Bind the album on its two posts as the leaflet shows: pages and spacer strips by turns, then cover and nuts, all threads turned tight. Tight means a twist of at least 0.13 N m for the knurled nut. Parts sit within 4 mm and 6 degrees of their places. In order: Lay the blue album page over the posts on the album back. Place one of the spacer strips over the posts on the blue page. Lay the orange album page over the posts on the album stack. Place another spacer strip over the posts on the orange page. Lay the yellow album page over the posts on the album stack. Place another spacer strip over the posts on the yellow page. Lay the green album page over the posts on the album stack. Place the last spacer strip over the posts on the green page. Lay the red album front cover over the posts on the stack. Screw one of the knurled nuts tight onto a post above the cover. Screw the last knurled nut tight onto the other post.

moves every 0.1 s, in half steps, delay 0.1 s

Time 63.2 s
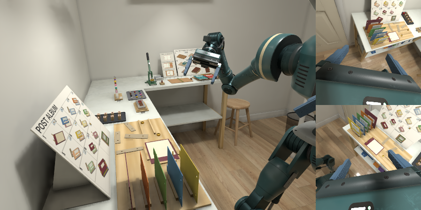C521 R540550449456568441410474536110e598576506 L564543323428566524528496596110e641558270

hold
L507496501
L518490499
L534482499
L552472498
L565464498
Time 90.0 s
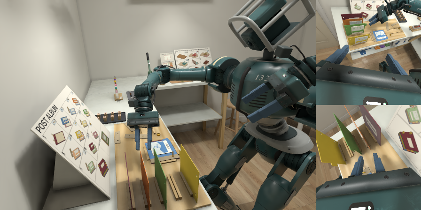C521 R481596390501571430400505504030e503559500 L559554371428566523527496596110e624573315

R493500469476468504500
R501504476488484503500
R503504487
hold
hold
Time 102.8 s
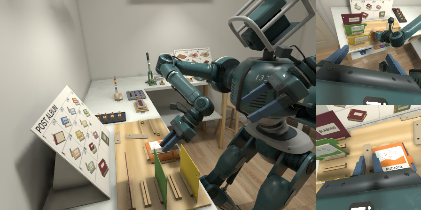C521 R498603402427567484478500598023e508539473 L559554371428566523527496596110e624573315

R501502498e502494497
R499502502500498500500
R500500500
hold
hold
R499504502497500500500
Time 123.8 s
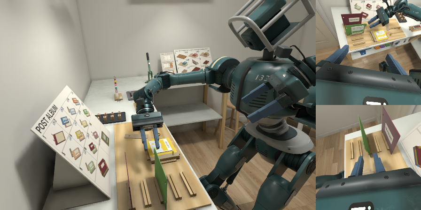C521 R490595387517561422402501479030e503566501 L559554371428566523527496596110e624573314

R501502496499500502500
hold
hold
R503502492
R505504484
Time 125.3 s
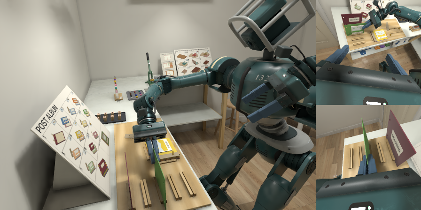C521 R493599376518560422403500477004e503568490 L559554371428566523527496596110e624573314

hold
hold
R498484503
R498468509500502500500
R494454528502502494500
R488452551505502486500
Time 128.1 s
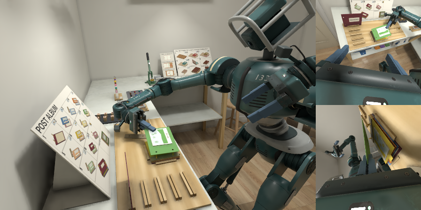C521 R491600427575521438490597522004e506576509 L559554371428566523527496596110e624573315

R500508500
R500510500
R501514498504500501500
R501512498506500502500
R501506498506500502500
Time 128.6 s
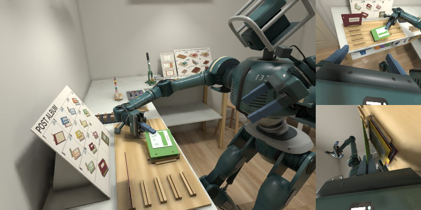C521 R491602427575521437491597522004e506578509 L559554371428566523527496596110e624573315

R501504498
hold
hold
hold
R500500500502500501540
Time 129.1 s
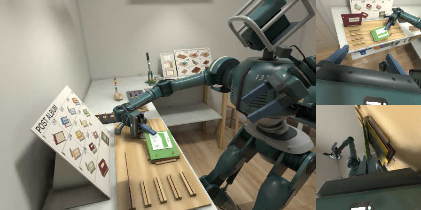C521 R492603427575523438491597524004e506577509 L559554371428566523527496596110e624573315

R500500500502500501540
R500500500500500500538
hold
hold
hold
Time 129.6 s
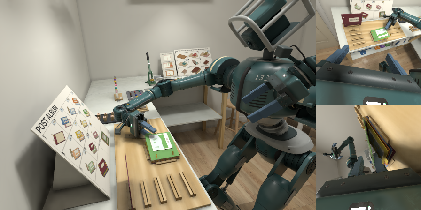C521 R492603427575523438490596524035e506577509 L559554371428566523527496596110e624573315

hold
hold
hold
R497498508
R495498516
R491494531
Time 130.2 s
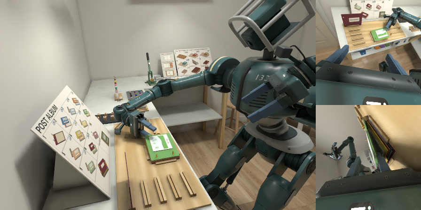C521 R491603428575523438490596525046e506577509 L559554371428566523527496596110e624573315

R489488540502500501500
R485474542505502504500
R486464537509504507500
R486470527522508517500
R485482519538512529500
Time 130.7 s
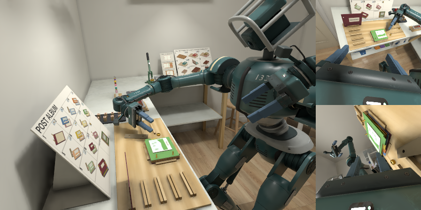C521 R488597438572530437487594530046e507573516 L559554371428566523527496596110e624573315

R481500511554518542500e503430532
R479514507563524549500e502422524
R477518507566524552500
R474516510568524553500
R473514512567526554500
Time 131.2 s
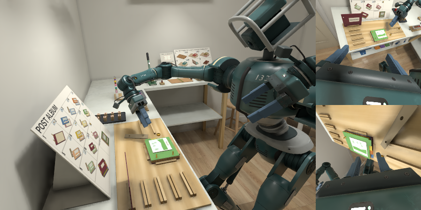C521 R483599441539582458467555577046e508556523 L559554371428566523527496596110e624573314

R473512512561528555500
R471508511549530558500
R468506508534534564500
R465504506516538571500
R464502505502538575500
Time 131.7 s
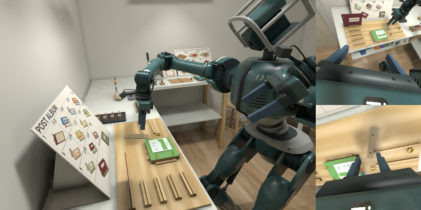C521 R475601443481598498481499598046e507541515 L559554371428566523527496596110e624573314

R464500500495534575500
R467502500493532571500
R476514502493524555500
R486524502495516536500e492512468
R493524502498510519500
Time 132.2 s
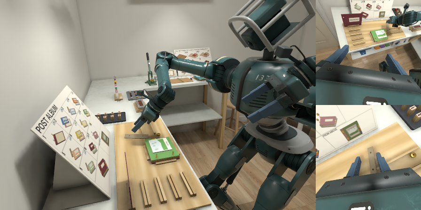C521 R467604444428569509511499599046e506540509 L559554371428566522527496596110e624573314

R498520499499504507500
R500514500
hold
hold
hold
R498508499
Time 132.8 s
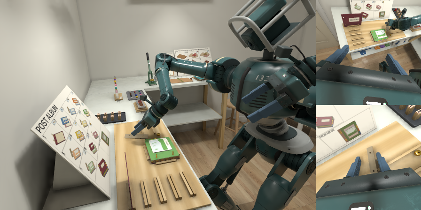C521 R467607444426567510513500599046e505541507 L559554371428566523527496596110e624573314

R498518499
R500530500
R499532502
R498524499
R500514500500500500482
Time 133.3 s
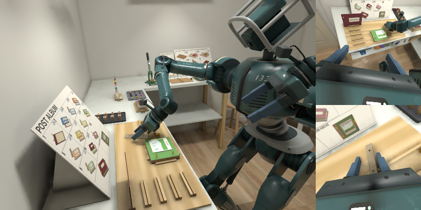C521 R466613444426567510513500599046e504545506 L559554371428566523527496596110e624573314

R500506500
hold
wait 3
R500502500500500500472
hold
hold
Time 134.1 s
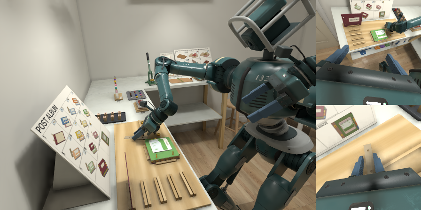C521 R466614444426566510513500599028e504545506 L559554371428566523527496596110e624573314

hold
hold
hold
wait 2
R500490500
R501474498500498500500
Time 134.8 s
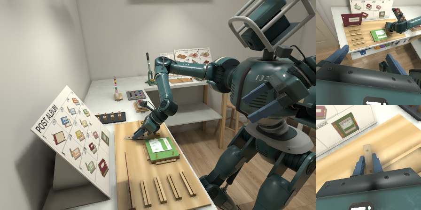C521 R466614444426566510513500599023e504546506 L559554371428566523527496596110e624573314

R510458487500496500500
R523450470500492500500e504470488
R544460443500484500500e503472464
R563474419500478500500e500480444
R575486404500476500500e499490426
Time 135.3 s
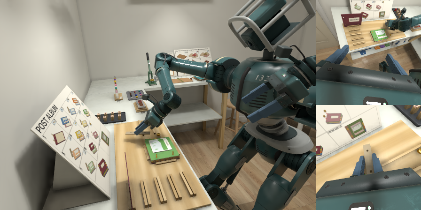C521 R471604437426567505506500600023e505540503 L559554371428566523527496596110e624573314

R580492397500474500500e501494420
R580498400500474500500e507498417
R575500407498476499500e510500422
R562506424498482499500e512504433
R545510442500488500500
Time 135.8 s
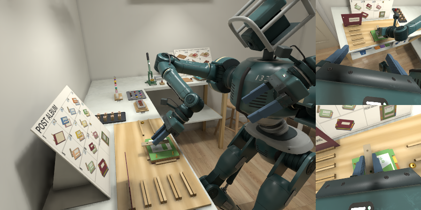C521 R491602411426567488484500599023e506539482 L559554371428566523527496596110e624573314

R528510464500492500500
R516508479
hold
hold
R500500500
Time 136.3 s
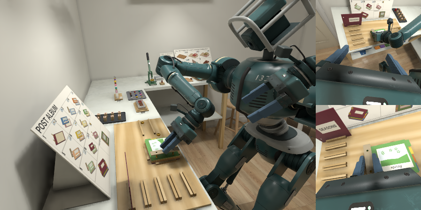C521 R499604401427567483477500597023e508540472 L559554371428566523527496596110e624573314

hold
hold
R499502502498500499500
R499502502497500498500
R500506500
R500508500
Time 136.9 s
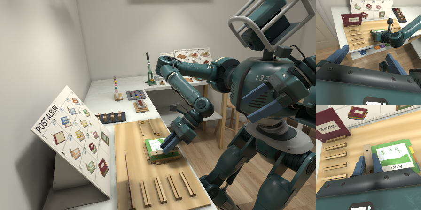C521 R498605401428567482477502597023e507541473 L559554371428566523527496596110e624573314

R500512500
R500512500
R500512500
R500510500
R500506500
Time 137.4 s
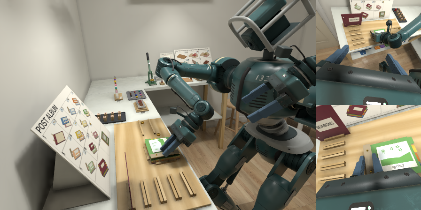C521 R498607401428567482477502597023e507543473 L559554371428566523527496596110e624573314

hold
hold
R500500500500500500511
hold
hold
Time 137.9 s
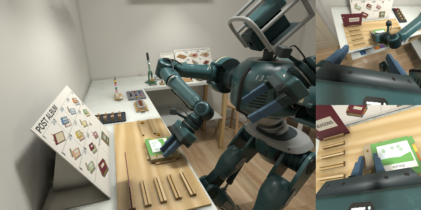C521 R498608401428567482477502597033e507543473 L559554371428566523527496596110e624573314

hold
R498494499
R498486499502498497500
R491478498509490489496
R482476494517476478500
R475480490526464467500
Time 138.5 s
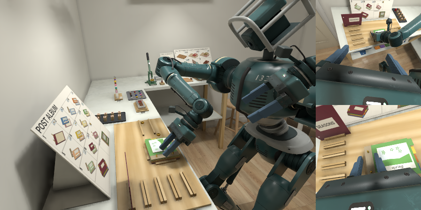C521 R498605401431570482474500597030e507541475 L559554371428566523527496596110e624573314

R470488487533454457500
R465492486535448451500
R464492487536446450500
R464492487530444455500
R464492485518440464500
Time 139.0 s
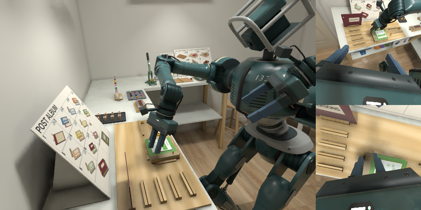C521 R489602398472595486436492577030e506541480 L559554371428566523527496596110e624573314

R461490482497440478500
R457488477471442492500
R452484473449446504500
R454482472437446509500
R456480471430448512500
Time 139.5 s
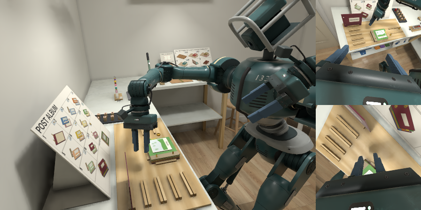C521 R477598392499593463404510527030e503553484 L559554371428566523527496596110e624573314

R459480471430450512500
R464482472437454512500
R473488469450464509500
R486496469465474506500
R496502472482486504500
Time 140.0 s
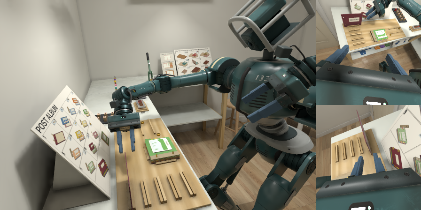C521 R468595386514564424401503485030e503567488 L559554371428566523527496596110e624573314

R502504481493496502500
R502504491
hold
R500500500500500500500
hold
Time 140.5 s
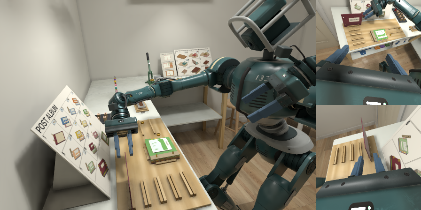C521 R468595382517558420402500479030e504570484 L559554371428566523527496596110e624573314

R500500497
R503504490
R506506476500498500500
R509512462
R512514456
R509512462
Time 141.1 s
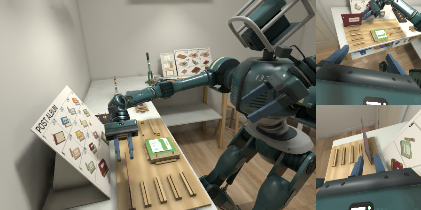C521 R469597377518558420403500478030e505570479 L559554371428566523527496596110e624573314

R507508475500500500470
R503504487
hold
hold
hold
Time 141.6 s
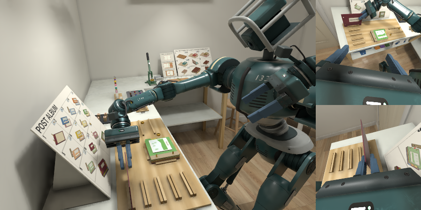C521 R470599371518558421403500478008e507571473 L559554371428566523527496596110e624573314

R500500500
hold
hold
R500484503
R498468509
R494454528502502494500
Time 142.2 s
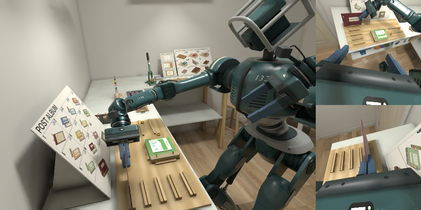C521 R470597371518558421403500478002e507570473 L559554371428566523527496596110e624573314

R488452551504502485500
R482462585510502475500
R478480610514504465500
R475490623516504459500
R481496625517504455500
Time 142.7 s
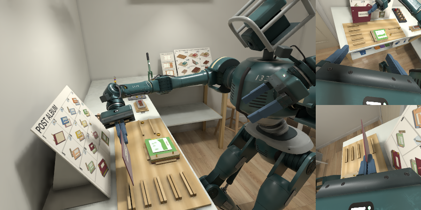C521 R467588392528559424404522482002e504566484 L559554371428566523527496596110e624573314

R501504612520506445500
R526514596526508434500
R555522576529508424500
R576526562532508416500e506532548
R582528554533508412500
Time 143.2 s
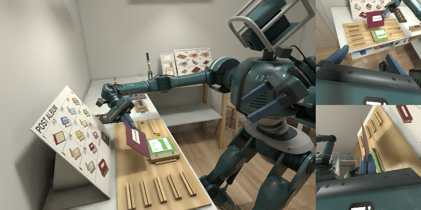C521 R474590417555549432432574498002e503568497 L559554371428566523527496596110e624573314

R580528550532510413500
R566530539528508428500
R549530528521504448500
R527528514511502470500
R511522506504500488500
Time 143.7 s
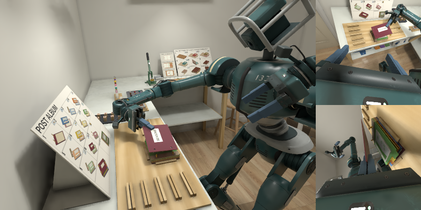C521 R491599427573521435490597521002e507580511 L559554371428566523527496596110e624573314

hold
R501504498
hold
hold
R500504500500502500500
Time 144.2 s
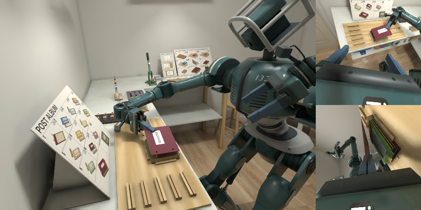C521 R491600427574521436491597522002e508581510 L559554371428566523527496596110e624573314

R500506500
R500508500
R501508498
R501512498
R501514498503500500500
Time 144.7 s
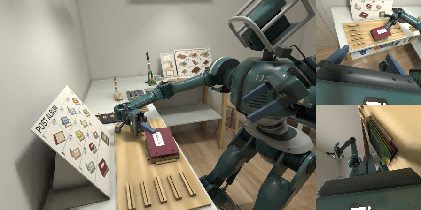C521 R491602427573521435492597522002e508581510 L559554371428566523527496596110e624573314

R500510500
hold
hold
hold
R500500500502500501535
hold
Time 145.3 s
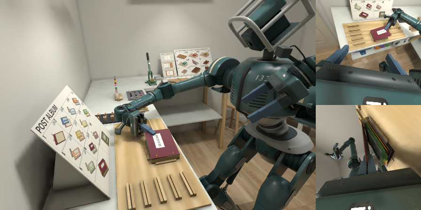C521 R491603427573522436491597524003e508582510 L559554371428566523527496596110e624573314

hold
hold
hold
hold
hold
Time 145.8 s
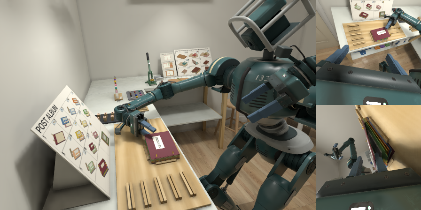C521 R491603427573522436491597524037e508582510 L559554371428566523527496596110e624573314

hold
R499500504
R497498513
R493494525
R488490539
R487480546496500505494
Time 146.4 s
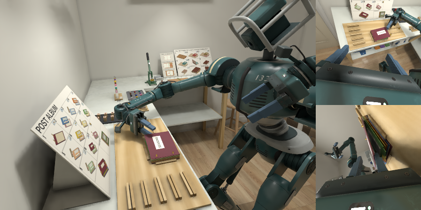C521 R490603431573522436491597524037e508581512 L559554371428566523527496596110e624573314

R490466543495498514500
R496464535488492531500
R502476524481482556500
R509494515475470577500
R513506510470460591500e503472525
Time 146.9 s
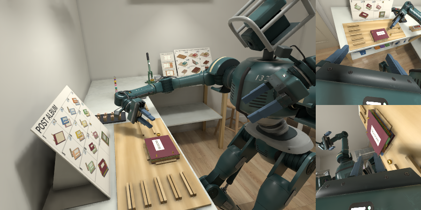C521 R489596440569539439460591512031e509576520 L559554371428566523527496596110e624573314

R513516510470448593500e503470522
R511516511476440593500
R509516512480432588500
R507514513485424585500
R509514512493418578500
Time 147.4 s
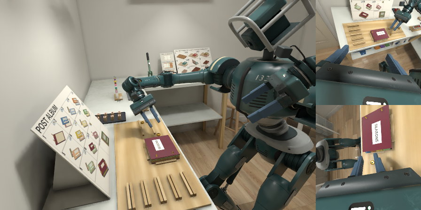C521 R492600443543582462415522451031e509568525 L559554371428566523527496596110e624573314

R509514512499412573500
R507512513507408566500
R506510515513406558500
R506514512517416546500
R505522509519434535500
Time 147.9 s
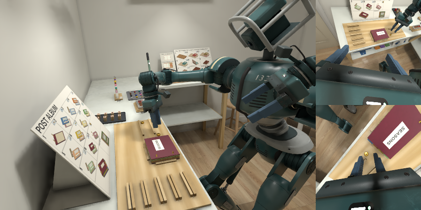C521 R494603446511599490470494405031e508565523 L559554371428566523527496596110e624573314

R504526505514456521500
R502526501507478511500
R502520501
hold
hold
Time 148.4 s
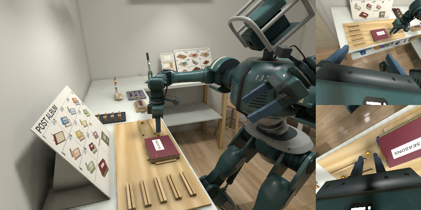C521 R495609447499600500498500400031e507566520 L559554371428566523527496596110e624573314

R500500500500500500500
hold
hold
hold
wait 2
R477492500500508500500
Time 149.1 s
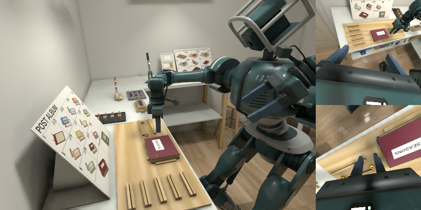C521 R495609447499600500498500400031e507566520 L559554371428566523527496596110e624573314

R456486498501516498500
R441488497501520498500e494486485
R438496498500520500500
R456508498500514500500
R478516498500508500500
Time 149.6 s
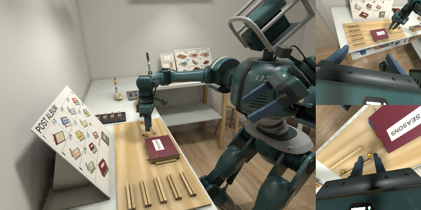C521 R482607447500600501483501401031e506564517 L559554371428566522527496596110e624573314

R493514499
hold
hold
hold
R500514500
R503530500499500502500
